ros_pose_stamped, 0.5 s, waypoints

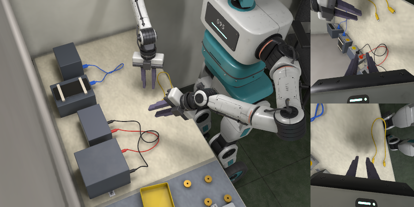R 389 -116 80, 6 17 -98, -80 59 5, 30. L 467 79 179, 45 -55 -71, -45 54 -71, 30. Base. Camera 874 779 1354, -29 -50 -81, -88 48 2
right_pose: {position: {x: 0.3893, y: -0.1157, z: 0.0796}, orientation: {x: -0.446, y: 0.890, z: 0.061, w: 0.065}}
right_gripper: {position: 0.0295}
left_pose: {position: {x: 0.4668, y: 0.0792, z: 0.1786}, orientation: {x: -0.314, y: 0.869, z: -0.360, w: 0.127}}
left_gripper: {position: 0.0295}
base: {forward: 0.0000, left: 0.0000, turn_left: 0.000}

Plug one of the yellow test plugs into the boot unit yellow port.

right_pose: {position: {x: 0.3090, y: 0.0059, z: 0.0562}, orientation: {x: -0.637, y: 0.760, z: 0.084, w: 0.101}}
left_pose: {position: {x: 0.4666, y: 0.0792, z: 0.1788}, orientation: {x: -0.314, y: 0.869, z: -0.360, w: 0.127}}
base: {forward: 0.0001, left: 0.0000, turn_left: 0.000}
